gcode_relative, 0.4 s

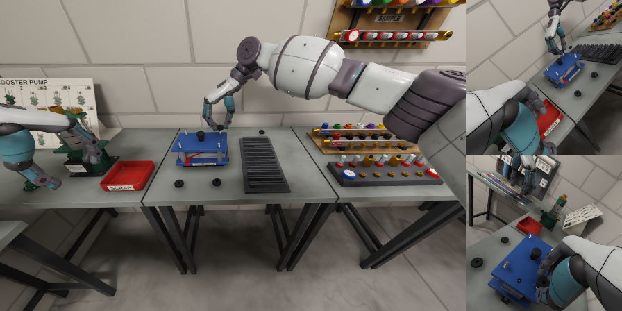R 820 36 957, -4 0 -100, -5 100 0, 20, tips 21 37 153, 34 77 155, 9 78 154. L 533 345 998, 1 0 -100, -95 30 -1, 60, tips 21 -18 153, 30 -98 154, 5 -98 154. Base. Head -1 37. Camera 269 -2 1228, 79 -2 -61, -2 -100 0

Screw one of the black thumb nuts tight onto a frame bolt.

T1 G91 G1 X0.2 Y-0.5 Z-15.5 A0.0 B0.0 C-8.5 S5.2
T1 M100 (index) -0.7 -0.8 -1.0
T2 G91 G1 X0.0 Y0.0 Z0.0 A0.0 B0.0 C0.0 S60.5
